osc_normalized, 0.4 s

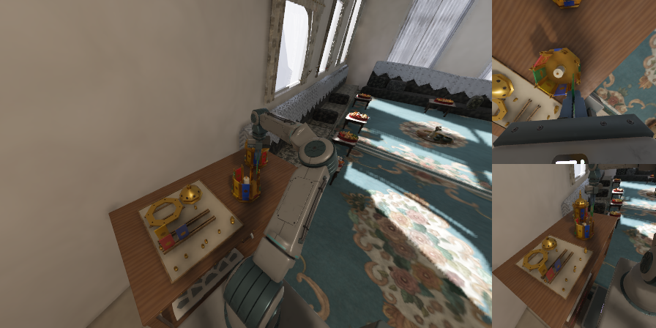R 464 -409 289, 0 0 -100, -71 -70 0, 3. Base. Camera -13 121 796, 58 -54 -61, -68 -74 1

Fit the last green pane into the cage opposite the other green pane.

[-0.014, -0.082, -0.104, 0.000, 0.000, 0.000, 1.00, 0.000, 0.000, 0.000]
